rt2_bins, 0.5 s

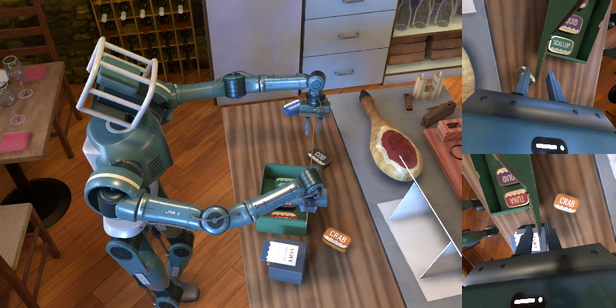R 625 -70 1078, 0 27 -96, 100 0 0, 26. L 633 297 1076, -1 -26 -97, -100 2 0, 32. Base. Camera 591 -1075 2381, -14 68 -72, 99 14 -7

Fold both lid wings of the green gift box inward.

0 128 128 128 128 128 128 255 128 128 128 128 128 128 254 128 128 128
